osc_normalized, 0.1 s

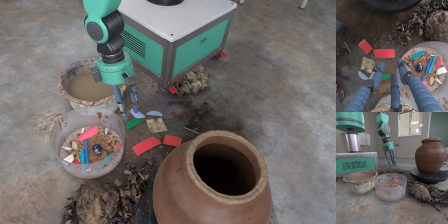R 356 -543 205, 26 3 -97, 48 -87 10, 37. Camera 793 -916 855, -39 54 -74, 73 67 10

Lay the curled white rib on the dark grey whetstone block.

[-0.024, -0.029, -0.038, 0.005, 0.043, 0.011, 0.50]
